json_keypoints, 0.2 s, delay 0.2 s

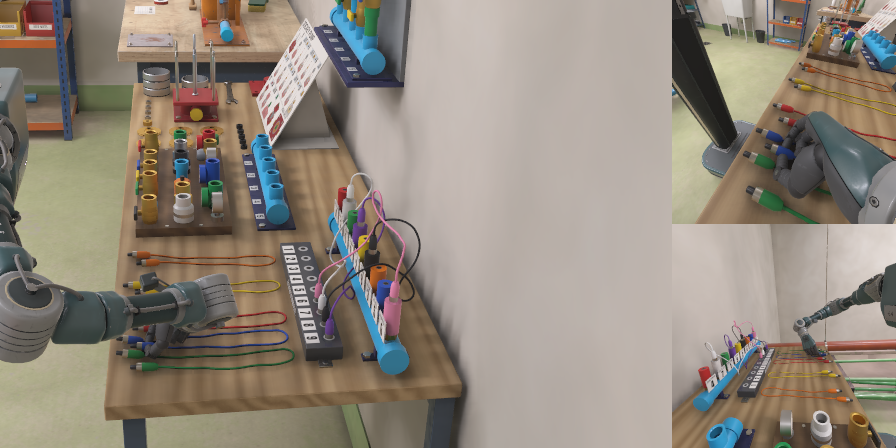R 323 -216 -1, -50 0 -86, 1 100 0, 1, tips 18 35 106, 19 58 109, 6 44 64, -10 41 57, -21 41 52. Base. Camera 369 -1564 915, 18 88 -44, 98 -18 5
{"arm": {"points": [383.0, -216.0, 102.8, 322.4, -226.1, -0.8, 322.6, -205.2, -0.9], "thumb": [18.1, 34.7, 106.4], "index": [18.6, 57.6, 108.6], "middle": [6.2, 43.7, 64.2], "ring": [-9.5, 40.7, 57.3], "little": [-21.4, 40.8, 52.1]}, "base": [0.0, 0.0, 0.000]}

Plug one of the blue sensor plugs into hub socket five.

{"arm": {"points": [383.0, -215.3, 105.6, 323.1, -225.3, 1.7, 323.4, -205.3, 1.5], "thumb": [21.1, 61.7, 86.4], "index": [24.6, 30.5, 86.7], "middle": [6.2, 44.4, 63.0], "ring": [-10.4, 41.4, 56.8], "little": [-21.3, 41.4, 50.7]}, "base": [-0.1, 0.0, 0.000]}
